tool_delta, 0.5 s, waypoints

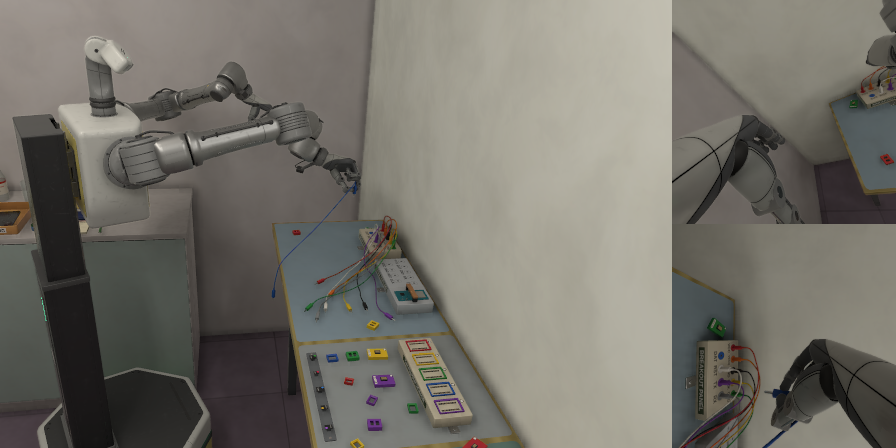R 103 682 1730, 55 65 -52, 74 -9 66, 0, tips 18 40 121, 19 60 123, 7 49 68, -11 47 60. L -240 567 1974, 0 100 0, -84 0 -54, 104, tips 9 10 133, 25 -112 135, 7 -113 135, -11 -113 131. Base. Camera 901, 2 42 91, 100 -5 0

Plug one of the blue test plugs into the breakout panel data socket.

R554578578498500500500t499523489i504480488m500500500r500500500 B500500500
